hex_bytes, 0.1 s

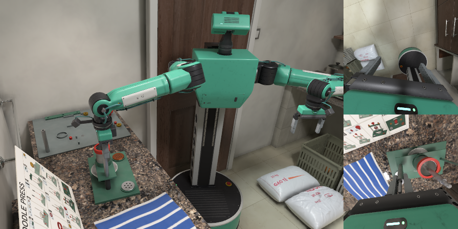R -233 622 823, 0 100 0, -36 0 93, 17. L 641 626 1045, 0 100 0, -100 0 -7, 110. Base. Camera 814, 2 47 88, 100 -3 0

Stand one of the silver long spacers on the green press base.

8008008008008008009A1800800800800800800000800800800
